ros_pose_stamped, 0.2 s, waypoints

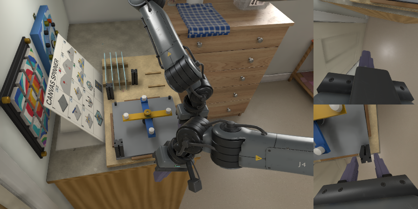R 151 85 933, 0 0 -100, -100 -1 0, 42. L 294 250 966, 37 -1 -93, -93 0 -37, 0. Base. Camera 373 506 1572, -16 -65 -74, -98 19 4
right_pose: {position: {x: 0.1506, y: 0.0848, z: 0.9327}, orientation: {x: -0.710, y: 0.704, z: -0.002, w: 0.000}}
right_gripper: {position: 0.0425}
left_pose: {position: {x: 0.2935, y: 0.2503, z: 0.9657}, orientation: {x: -0.695, y: 0.693, z: -0.136, w: 0.132}}
left_gripper: {position: 0.0000}
base: {forward: 0.0000, left: 0.0000, turn_left: 0.000}

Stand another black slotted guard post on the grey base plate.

right_pose: {position: {x: 0.1549, y: 0.0735, z: 0.9643}, orientation: {x: -0.714, y: 0.700, z: 0.000, w: 0.000}}
left_pose: {position: {x: 0.2940, y: 0.2505, z: 0.9656}, orientation: {x: -0.695, y: 0.693, z: -0.136, w: 0.132}}
base: {forward: 0.0003, left: -0.0002, turn_left: 0.000}
